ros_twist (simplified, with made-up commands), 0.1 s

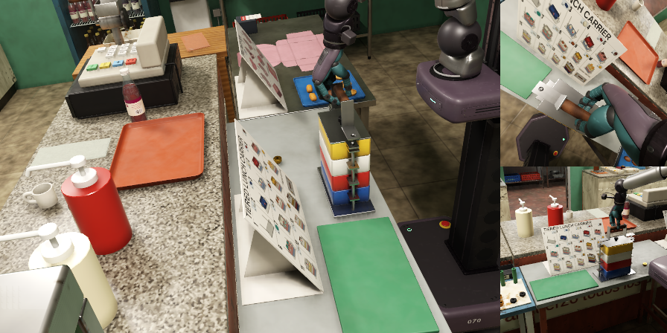R 441 176 310, -46 -1 -89, 89 -1 -46, 17, tips 15 30 124, 24 61 126, 6 62 125, -10 43 56, -22 42 51. Base. Camera 688 1254 872, 1 -83 -56, -99 7 -13

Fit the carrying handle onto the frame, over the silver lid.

twist: {linear: {x: 0.001, y: 0.000, z: -0.026}, angular: {x: 0.00, y: 0.00, z: 0.00}}
gripper: {position: 0.002}
thumb: {thumb_x: 0.000, thumb_y: 0.000, thumb_z: 0.000}
index: {index_x: 0.000, index_y: 0.000, index_z: 0.000}
middle: {middle_x: 0.000, middle_y: 0.000, middle_z: 0.000}
ring: {ring_x: 0.000, ring_y: 0.000, ring_z: 0.000}
little: {little_x: 0.000, little_y: 0.000, little_z: 0.000}
cmd_vel: {linear: {x: 0.000, y: 0.000}, angular: {z: 0.00}}
